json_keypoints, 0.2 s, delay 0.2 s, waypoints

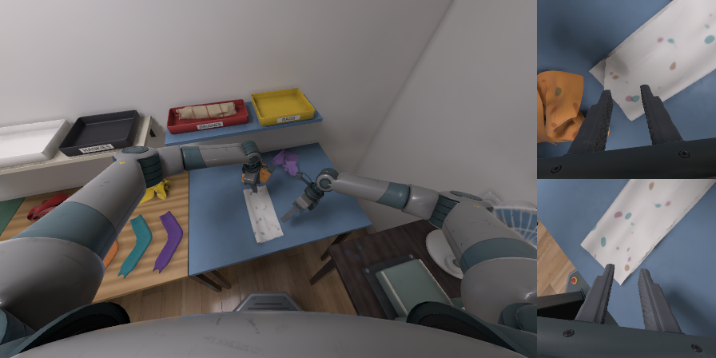R 486 -79 86, -14 51 -85, 71 -55 -44, 34. L 651 58 87, 12 -3 -99, -96 24 -13, 39. Base. Head 0 52. Camera 132 -1 806, 62 0 -79, 0 -100 0
{"right": {"points": [502.3, -140.3, 188.5, 466.5, -64.9, 98.2, 504.7, -94.1, 74.5]}, "left": {"points": [636.1, 62.3, 205.6, 622.1, 65.3, 82.8, 679.2, 51.3, 90.3]}, "base": [0.0, 0.0, 0.000], "head": [-0.001, 0.902]}

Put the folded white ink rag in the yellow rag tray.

{"right": {"points": [509.7, -133.9, 194.8, 473.0, -64.0, 100.0, 519.5, -91.0, 79.5]}, "left": {"points": [624.2, 73.2, 211.7, 606.4, 72.3, 89.0, 667.4, 61.9, 96.1]}, "base": [0.1, 0.4, -0.001], "head": [-0.001, 0.901]}
